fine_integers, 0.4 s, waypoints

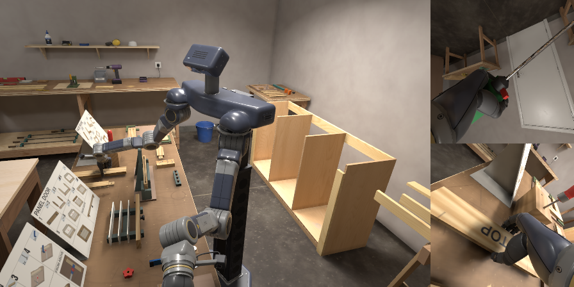R 367 -687 25, 0 0 -100, -36 -93 0, 58, tips 16 10 124, 21 82 125, 4 82 125, -13 82 122, -28 78 109. L 573 699 457, 25 90 36, -50 -20 84, 0, tips 16 -36 120, 21 -50 123, 5 -43 120, -11 -45 119, -28 -58 109. Base. Camera 697 890 924, -56 -72 -42, -80 60 3
36736,-68741,2469,30853,-5686,2,5785,1553,952,12446,2085,8233,12532,388,8241,12533,-1299,8233,12183,-2751,7764,10890,57251,69886,45680,-1361,14989,20656,0,1641,-3599,11955,2125,-5043,12271,505,-4268,11963,-1130,-4509,11921,-2829,-5772,10917,0,0,0

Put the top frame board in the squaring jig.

37321,-67114,8721,30851,-5687,25,4319,1443,3539,12046,2104,6781,12383,477,7344,12443,-1275,7824,12159,-2759,7800,10893,57189,69909,45759,-1392,15039,20614,0,1369,-5912,11049,1923,-3412,11521,506,-4314,11936,-1130,-4459,11872,-2719,-5508,10882,-8,-1,0
